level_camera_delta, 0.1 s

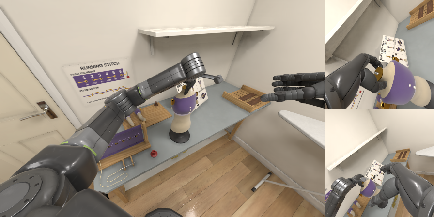R 266 127 232, -61 41 68, 74 -3 67, 96, tips 15 -12 123, 21 106 124, 4 106 125, -13 107 122, -28 104 102. L 130 289 519, -11 95 29, -35 24 -91, 44, tips 15 -16 125, 24 -74 125, 6 -75 125, -10 -43 56, -22 -41 51. Base. Camera 690, 0 63 77, 100 0 0

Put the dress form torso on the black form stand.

R500500500500500500500 L500500500500500500501t500501500i500499500m500499500r500500500l500500500 B500500500
